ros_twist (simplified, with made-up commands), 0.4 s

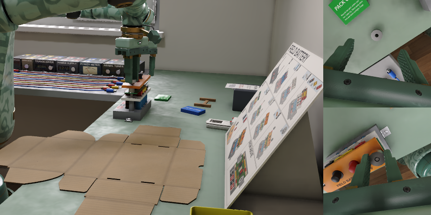R 499 -21 128, 0 0 -100, -71 -71 0, 25. L 593 239 93, 0 -1 -100, -98 -20 0, 78. Base. Camera 240 -1140 352, 29 92 -26, 96 -29 3

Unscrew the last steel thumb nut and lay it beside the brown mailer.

right_twist: {linear: {x: 0.000, y: 0.001, z: 0.004}, angular: {x: -0.02, y: -0.01, z: 1.80}}
right_gripper: {position: 0.000}
left_twist: {linear: {x: 0.000, y: 0.000, z: 0.000}, angular: {x: 0.00, y: 0.00, z: 0.00}}
left_gripper: {position: 0.078}
cmd_vel: {linear: {x: 0.000, y: 0.000}, angular: {z: 0.000}}
